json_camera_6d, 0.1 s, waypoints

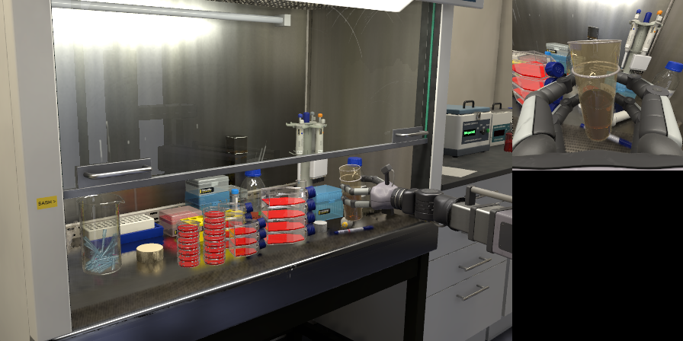R 276 53 1568, -68 -14 72, 72 -30 62, 48, tips 18 -33 146, 18 31 146, -18 31 146, -18 -32 146. Camera 1296, 1 -98 -19
{"arm": {"position": [0.276, 0.053, 1.568], "rotation": [-0.131, -0.943, -0.305, 0.721, -0.302, 0.624], "gripper": 0.048, "thumb": [0.018, -0.033, 0.146], "index": [0.018, 0.031, 0.146], "middle": [-0.018, 0.031, 0.146], "ring": [-0.018, -0.032, 0.146]}}

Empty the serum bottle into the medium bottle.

{"arm": {"position": [0.298, 0.040, 1.615], "rotation": [-0.298, -0.835, -0.463, 0.680, -0.526, 0.511], "gripper": 0.033, "thumb": [0.018, -0.018, 0.143], "index": [0.018, 0.009, 0.140], "middle": [-0.018, 0.009, 0.140], "ring": [-0.018, -0.009, 0.140]}}
